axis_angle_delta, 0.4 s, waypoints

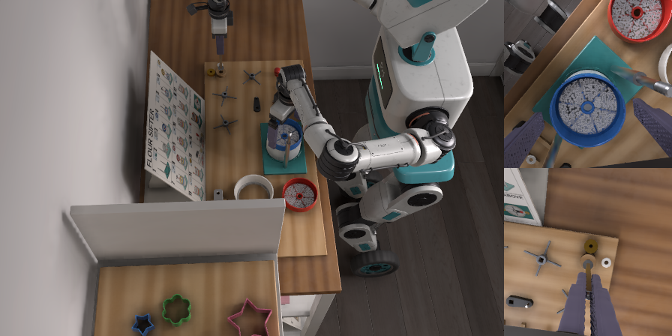R 611 -276 143, 0 0 -100, 0 -100 0, 7. L 415 48 125, 0 0 -100, 65 76 0, 128. Base. Camera 602 1020 1569, -5 -50 -86, -100 5 2

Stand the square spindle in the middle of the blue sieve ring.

right position: -2.6 4.3 4.2; rotation: -0.92 0.39 -0.07 0.1; gripper: 0.0
left position: -0.4 3.5 3.1; rotation: 0.52 -0.74 0.42 0.2
base: 0.0 0.0 0.0
